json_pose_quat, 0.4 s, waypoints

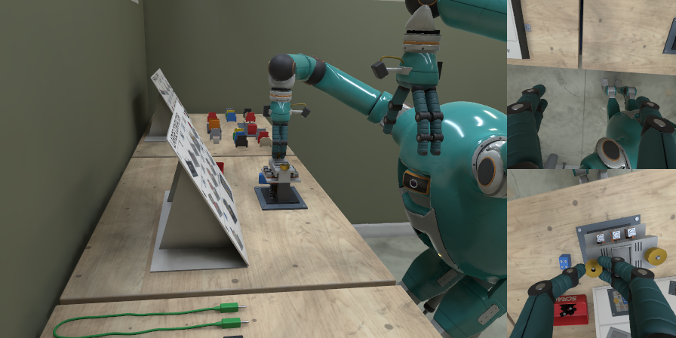R 518 -105 125, -1 -1 -100, 14 99 -1, 16, tips 0 -16 145, 12 17 146, -12 17 146. L 374 315 275, 0 0 -100, 0 -100 0, 126, tips 0 75 145, 12 -74 147, -12 -74 147. Base. Camera 761 981 443, -15 -94 -32, -99 15 3
{"right": {"position": [0.518, -0.105, 0.125], "rotation": [0.003, -0.073, -0.997, 0.006], "gripper": 0.016, "thumb": [0.000, -0.016, 0.145], "index": [0.012, 0.017, 0.146], "middle": [-0.012, 0.017, 0.146]}, "left": {"position": [0.374, 0.315, 0.275], "rotation": [0.001, -1.000, -0.001, 0.000], "gripper": 0.126, "thumb": [0.000, 0.075, 0.145], "index": [0.012, -0.074, 0.147], "middle": [-0.012, -0.074, 0.147]}, "base": [0.000, 0.000, 0.000]}

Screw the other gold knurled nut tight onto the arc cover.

{"right": {"position": [0.517, -0.105, 0.124], "rotation": [0.001, -0.497, -0.868, 0.005], "gripper": 0.001, "thumb": [0.000, -0.001, 0.139], "index": [0.012, 0.004, 0.142], "middle": [-0.012, 0.005, 0.142]}, "left": {"position": [0.374, 0.315, 0.274]}}
